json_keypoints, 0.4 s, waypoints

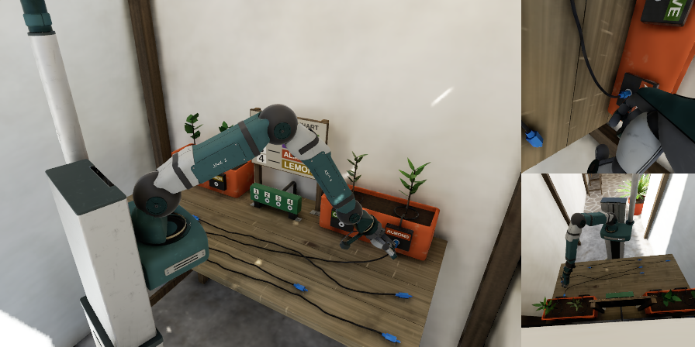R 639 -362 103, 21 -81 -55, 79 47 -38, 19, tips 17 23 106, 17 71 107, 6 44 74. Base. Camera -237 -739 847, 58 67 -46, 75 -66 -1
{"arm": {"points": [614.0, -265.1, 169.2, 623.8, -371.1, 110.6, 654.9, -352.7, 95.6], "thumb": [17.0, 23.0, 106.1], "index": [17.0, 70.6, 107.5], "middle": [6.3, 43.6, 73.9]}, "base": [0.0, 0.0, 0.000]}

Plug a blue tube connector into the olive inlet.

{"arm": {"points": [608.9, -292.3, 168.8, 607.1, -389.5, 95.8, 643.5, -377.2, 89.0], "thumb": [16.9, 23.1, 105.9], "index": [17.1, 70.9, 107.6], "middle": [6.3, 43.7, 73.6]}}
